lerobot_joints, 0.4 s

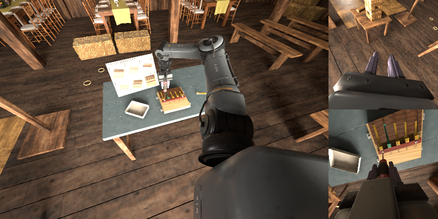R joints 6 99 -30 71 -70 17 140, 287 -746 208, 0 0 -100, -93 -36 0, 33. L joints 98 109 -131 75 -14 39 -119, 336 726 171, 76 -21 -62, -27 -96 0, 30. Torso joints 545. Head -80 53. Camera 173 -73 820, 11 -59 -80, -98 -18 0
{"right_j1.pos": 5.7, "right_j2.pos": 99.0, "right_j3.pos": -30.3, "right_j4.pos": 70.5, "right_j5.pos": -69.6, "right_j6.pos": 16.6, "right_j7.pos": 139.8, "right_grip.pos": 35, "left_j1.pos": 98.2, "left_j2.pos": 109.2, "left_j3.pos": -130.6, "left_j4.pos": 75.2, "left_j5.pos": -13.7, "left_j6.pos": 39.3, "left_j7.pos": -119.2, "left_grip.pos": 32, "t1.pos": 544.6, "pan.pos": -79.9, "tilt.pos": 53.1}

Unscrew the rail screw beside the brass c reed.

{"right_j1.pos": -2.5, "right_j2.pos": 99.4, "right_j3.pos": -25.5, "right_j4.pos": 70.3, "right_j5.pos": -66.5, "right_j6.pos": 18.2, "right_j7.pos": 116.6, "right_grip.pos": 0, "left_j1.pos": 97.8, "left_j2.pos": 109.3, "left_j3.pos": -129.8, "left_j4.pos": 75.3, "left_j5.pos": -14.1, "left_j6.pos": 39.3, "left_j7.pos": -119.3, "left_grip.pos": 32, "t1.pos": 542.8, "pan.pos": -79.8, "tilt.pos": 53.1}
